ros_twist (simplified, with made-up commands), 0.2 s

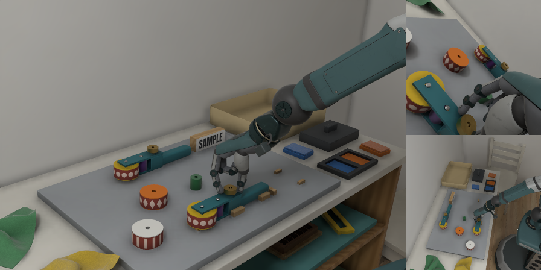R 446 193 894, 0 0 -100, 91 42 0, 5, tips -1 33 124, 31 61 125, 6 45 69. Camera -310 691 1400, 80 -45 -40, -47 -88 4

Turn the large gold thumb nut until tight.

twist: {linear: {x: 0.000, y: 0.000, z: 0.000}, angular: {x: 0.00, y: 0.00, z: 0.00}}
gripper: {position: 0.000}
thumb: {thumb_x: 0.037, thumb_y: 0.029, thumb_z: -0.003}
index: {index_x: -0.023, index_y: -0.035, index_z: -0.011}
middle: {middle_x: 0.000, middle_y: 0.000, middle_z: 0.000}
